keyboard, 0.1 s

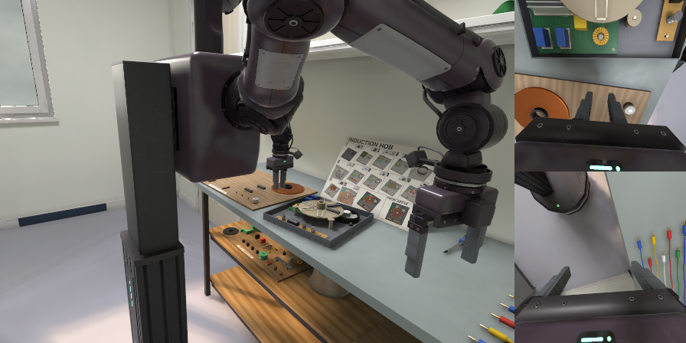R 296 253 411, 0 100 0, 94 0 34, 110. L 99 383 1157, 1 100 0, -76 1 -65, 27. Base. Camera 466, 1 27 96, 100 -2 0

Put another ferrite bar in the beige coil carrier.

L> a21 f3 w20
